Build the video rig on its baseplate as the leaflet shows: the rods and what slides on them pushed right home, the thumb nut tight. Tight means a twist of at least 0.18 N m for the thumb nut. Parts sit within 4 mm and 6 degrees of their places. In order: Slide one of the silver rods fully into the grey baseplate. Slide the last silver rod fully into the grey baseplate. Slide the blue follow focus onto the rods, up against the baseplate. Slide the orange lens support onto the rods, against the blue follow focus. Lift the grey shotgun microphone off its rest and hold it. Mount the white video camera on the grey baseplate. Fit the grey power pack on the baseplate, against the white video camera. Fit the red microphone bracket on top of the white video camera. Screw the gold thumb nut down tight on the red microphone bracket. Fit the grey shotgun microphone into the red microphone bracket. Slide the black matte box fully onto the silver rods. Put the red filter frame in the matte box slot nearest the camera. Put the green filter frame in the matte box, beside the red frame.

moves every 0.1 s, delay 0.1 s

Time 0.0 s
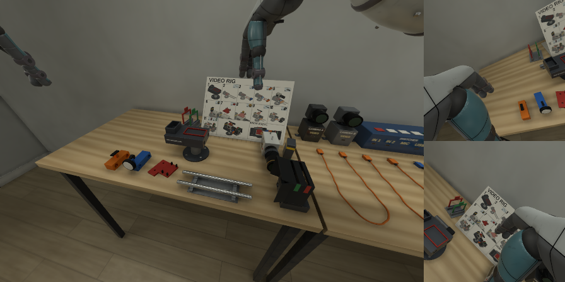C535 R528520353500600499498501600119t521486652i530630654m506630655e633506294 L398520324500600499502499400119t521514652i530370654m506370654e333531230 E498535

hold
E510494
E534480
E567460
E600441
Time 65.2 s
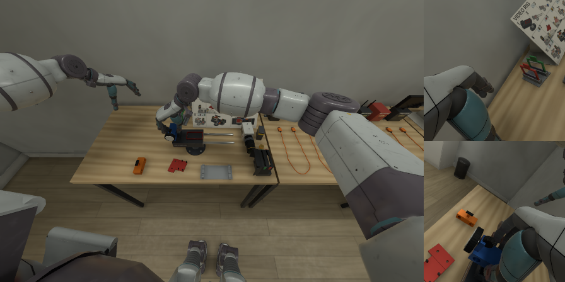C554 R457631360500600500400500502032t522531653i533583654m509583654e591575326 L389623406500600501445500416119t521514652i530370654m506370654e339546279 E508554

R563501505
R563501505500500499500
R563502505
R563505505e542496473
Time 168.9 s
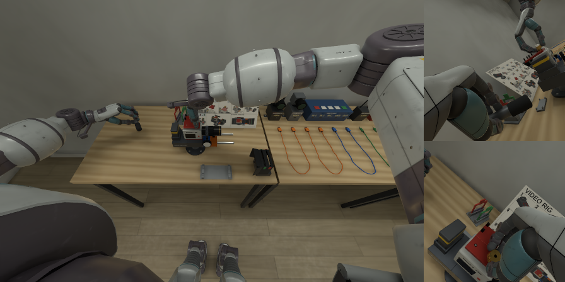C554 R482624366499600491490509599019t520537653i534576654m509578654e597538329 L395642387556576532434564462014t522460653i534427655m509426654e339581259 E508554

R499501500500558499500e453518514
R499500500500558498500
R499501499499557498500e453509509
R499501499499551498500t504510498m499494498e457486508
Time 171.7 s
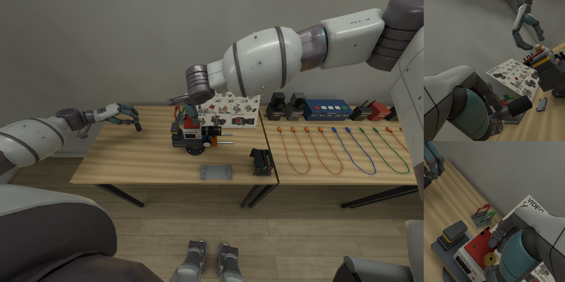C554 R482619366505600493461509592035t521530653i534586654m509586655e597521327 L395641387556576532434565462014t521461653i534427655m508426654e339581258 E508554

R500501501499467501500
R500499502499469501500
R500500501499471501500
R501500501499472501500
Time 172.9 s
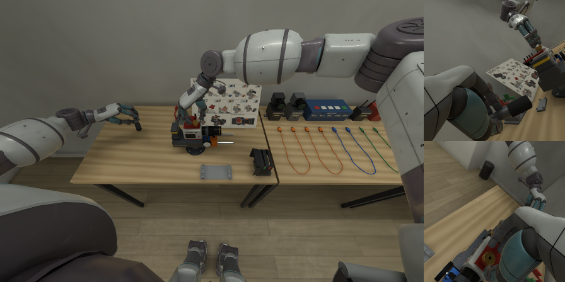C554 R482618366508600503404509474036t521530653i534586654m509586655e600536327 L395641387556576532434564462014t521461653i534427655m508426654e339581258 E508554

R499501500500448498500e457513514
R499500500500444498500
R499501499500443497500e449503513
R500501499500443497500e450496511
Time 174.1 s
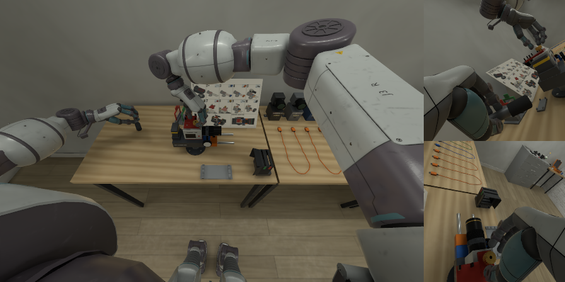C554 R482620366492600505582509444036t521530653i534586654m509586655e561538337 L396642388556576532434565462014t521461653i534427655m508426654e340581259 E508554

R500508501e497500501
R500506501
R500503500
hold
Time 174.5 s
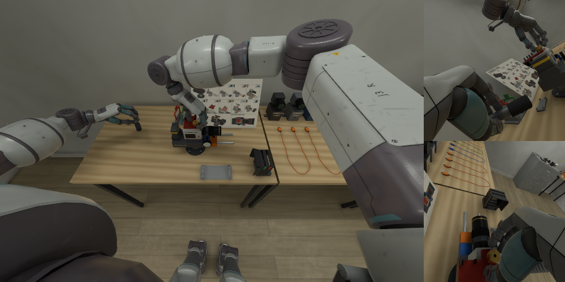C554 R482624366492600505585509449036t521530653i534586654m509586655e560538336 L396642387556576532434564462014t521461653i534427655m508426654e339581258 E508554

hold
hold
Rt500502500i500499500m500498500
Rt500505500i500496500m500495500
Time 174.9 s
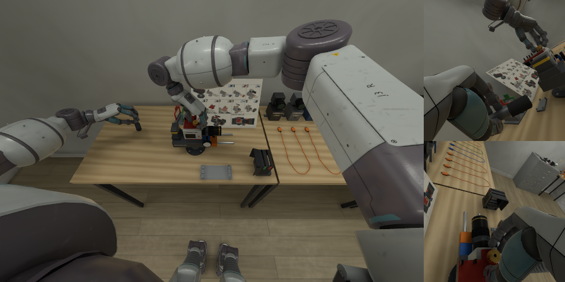C554 R482624366492600505585509449035t521530653i534586654m509586655e560539337 L396641387556576532434565462014t521461653i534427655m508426654e339581258 E508554

hold
R501500500t500504500i500496500m500495500
Rt500504500i500496500m500495500
Ri500496500m501495500
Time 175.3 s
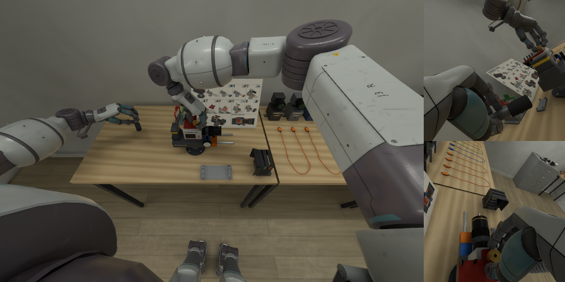C554 R482624366493600505585509449025t521535653i534581654m509580655e560539337 L396641387556576532434565462014t521461653i534427655m508426654e339581258 E508554

Rt500499500i500496500m501499500
Ri500496500
Rt500502500i499500500m500498499
Rt500507498i499499499m499495498
Rt501510498i499497499m499494498
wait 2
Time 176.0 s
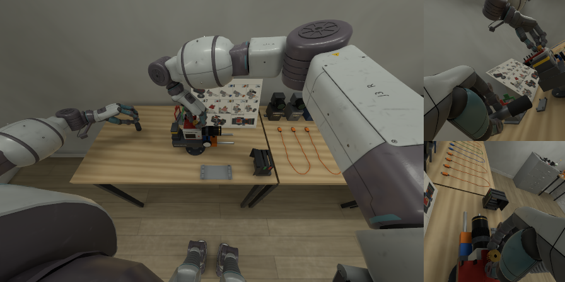C554 R482624366493600505585509449020t521537653i534578654m509578655e560539336 L396641387556576532434565462014t521461653i534427655m508426654e339581258 E508554

Rt500507498
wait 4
R500500500500514500500
R499500500500529500500e504509499
R499500500500543501500
R499500500500553501500t501509498i499496499e520514498
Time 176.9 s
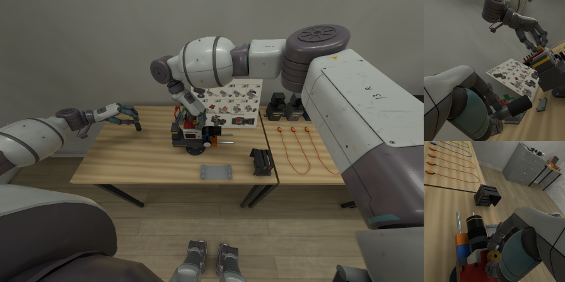C554 R482624366494600507573509432020t521537653i534577654m509577655e561541337 L396642387556576532434565462014t521461653i534427655m508426654e339581258 E508554

R500501499500558502500t501509498m500494498e528513497
R499500499500559502500t501511498i499495499
R499500500500559502500e543509492
R499500500500559502500i499495498e548504491
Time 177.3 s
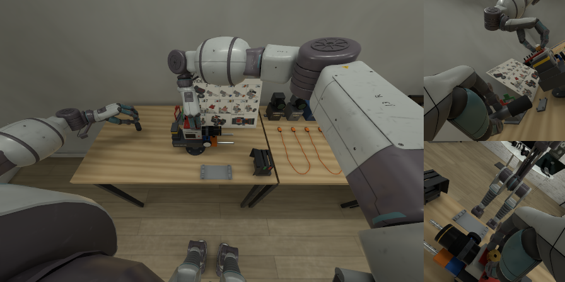C554 R482624366501599510501510401020t521537653i534577655m509577655e571546335 L396641387556576532434565462014t521461653i534427655m508426654e339581258 E508554

R499500500500558502500e550499488
R499500500500557503500e550495486
R499500501501553503500
R499500500501548503500e537483487
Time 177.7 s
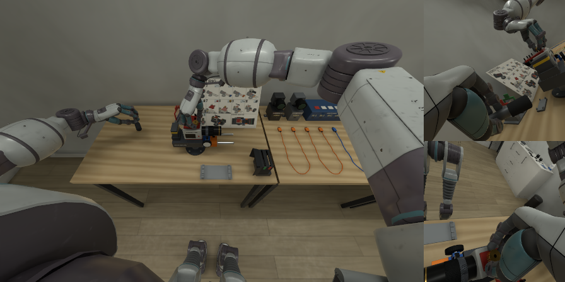C554 R482624366509599506425511434020t521537653i534577654m509577655e590546331 L395641387556576532434565462014t521461653i534427655m508426654e339581258 E508554

R499500500501543503500
R499500500501537502500e519473492
R499500500500532502500e510470494
R499500500500530502500
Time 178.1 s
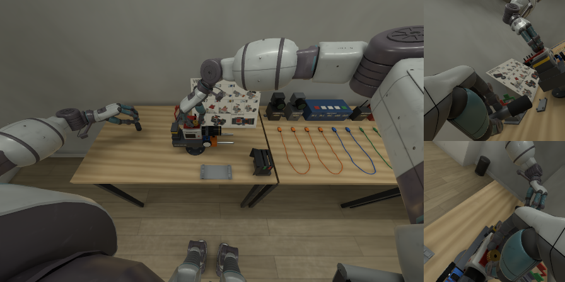C554 R482624366510600501401510493019t521537653i534577654m509577655e601536327 L395642387556576532434565462014t521461653i534427655m508426654e339581259 E508554

R499500500501529501500
R499500500500528501500
R499500501500527501500e497482499
R499500501500527501500
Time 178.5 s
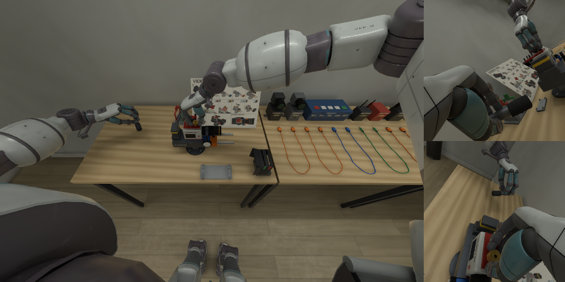C554 R482624367509600497407509536019t521537653i533577654m509577655e601523326 L396642388556576532434565462014t521461653i534427655m508426654e339582259 E508554

R499500500500528500500
R499500501501531500500
R499500501501534500500
R500500501501536500500e491511506
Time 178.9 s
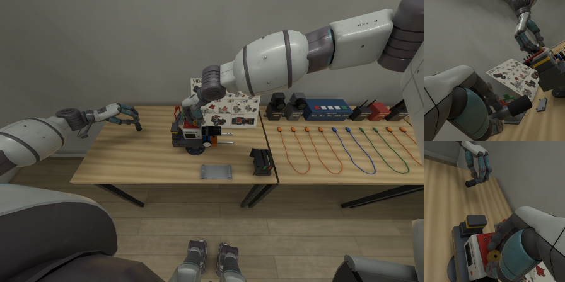C554 R482624366506600494430509571019t520537653i533576654m509577655e600522326 L396642387556576532434565462014t521461653i534427655m508426654e339581259 E508554

R500501501500542500500
R501501501500548500500i500498500e473510511
R501502499499553500500e464509513
R500502499499557499500m499492496
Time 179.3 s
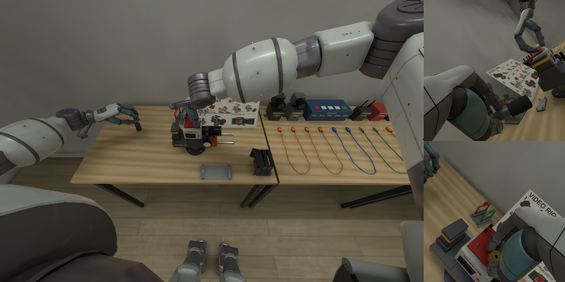C554 R482624367500600492482508598019t519538653i533576654m509578655e595526329 L396642387556576532434564462014t521461653i534427655m508426654e339581259 E508554

R501501500499559499500e453515515
R501501500499560499500
R500501499499554498500e459519509
R500500499499544498500
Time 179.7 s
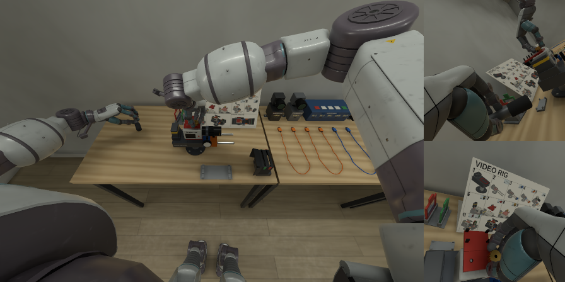C554 R482624367492600494562510578019t519538653i534576654m509578654e578533334 L396642387556576532434564462014t521461653i534427655m508426654e339581258 E508554

R500500499499529498500t506511497m500492498
R500501498499513498500
hold
hold
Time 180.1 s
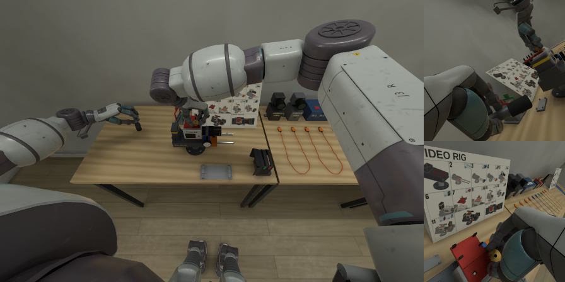C554 R482624367492600497589509544018t517538653i534576654m509578655e570538336 L396642387556576532434565462014t521461653i534427655m508426654e339581258 E508554

Rt508510498i498496499
hold
Rt506508498i499497499m500495498
R500500500t502503499i500499499m500498499
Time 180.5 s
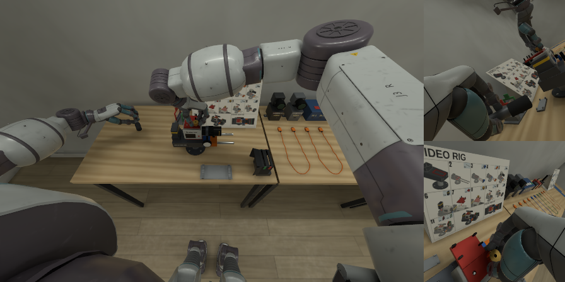C554 R482624367493600497589508544019t518538653i534577654m509577655e569538336 L396642387556576532434565462014t521461653i534427655m508426654e339581259 E508554

R500499500500501501500t499500500i501500500m500501500
Ri500501500
R499498500t500499500m500501500
R499494500i500501500m500501500
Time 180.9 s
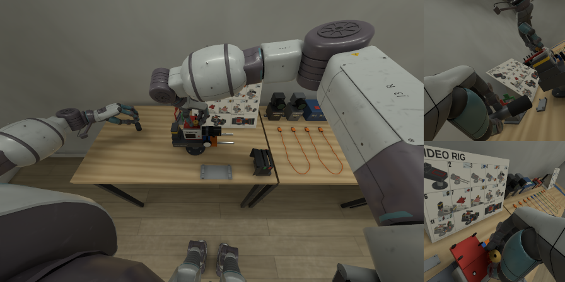C554 R482624366492600497590509544022t517537653i534578654m509579655e570538336 L396642387556576532434565462014t521461653i534427655m508426654e339581258 E508554

R500488500500498500500t501497500i500503500m500503500
R500487500500488499500t502494500i500507500m500507499e507484499
R500490500500475499500t503494500m500507499e514481497
R500494500500461500500i499504500m500504500e525480494
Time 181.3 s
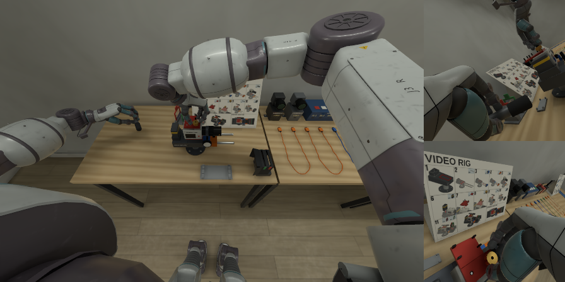C554 R482620366493600496584508554031t518532653i534583654m509585654e571535335 L396642387556576532434565462014t521461653i534427655m508426654e339581258 E508554

R501497500500451500500t502499500e535481491
R501499500500446500500m500499500
R501501499500444500500e545489488
R501500500500444500500
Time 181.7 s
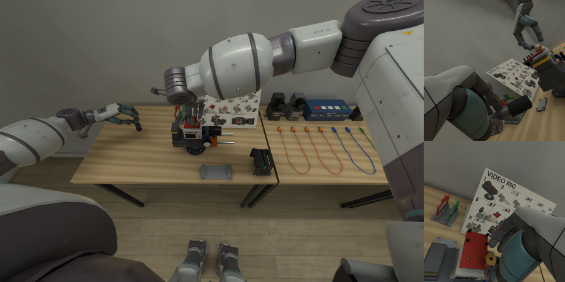C554 R482619367498600492527508596036t521530653i533586654m509587655e583528333 L396642387556576532434565462014t521461653i534427655m508426654e339581259 E508554

R501499500500446500500e542494485
R500498500500451501500
R500499500500456501500e523488488
R501501500499461501500e513483491
